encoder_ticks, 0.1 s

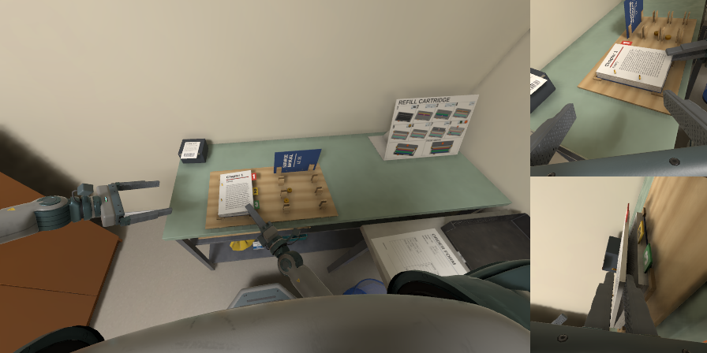R joints -18 8 -29 105 -129 -3 32, 485 6 49, 89 46 -5, 0 -11 -99, 15. L joints 81 78 -119 112 -18 18 -103, 514 311 165, 40 -75 -53, -88 -47 0, 128. Torso joints 820. Base. Head -8 53. Camera 127 -7 737, 60 -9 -80, -14 -99 0
1845,2138,1719,3241,577,2012,2411,15,2968,2940,690,3324,1844,2258,878,128,820,0,0,2048,1957,2650

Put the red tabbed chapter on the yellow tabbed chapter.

1813,2177,1710,3290,582,2009,2406,15,2969,2940,690,3325,1844,2258,878,128,820,0,0,2048,1957,2650
